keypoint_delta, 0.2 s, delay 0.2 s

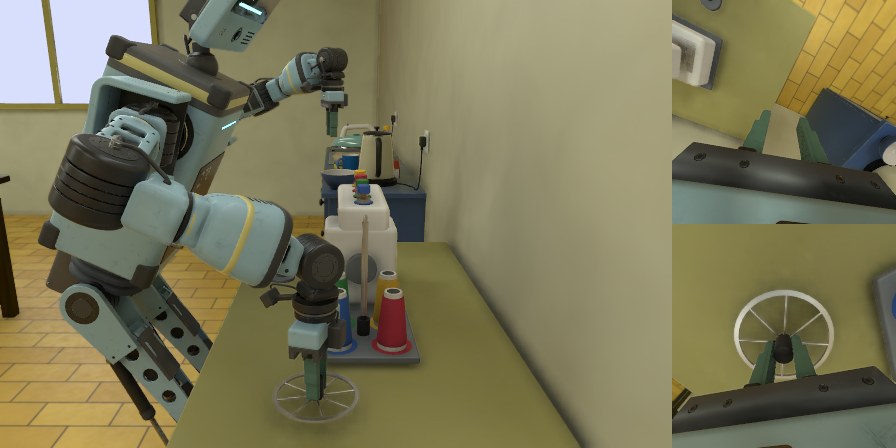R -29 474 751, 1 100 -1, 29 0 96, 23. L -12 170 1641, 0 100 0, -22 0 97, 38. Base. Camera 517, 0 27 96, 100 0 0

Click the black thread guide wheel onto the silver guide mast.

R505412508507500523492500480 L500500500500500500500500500 B500500500
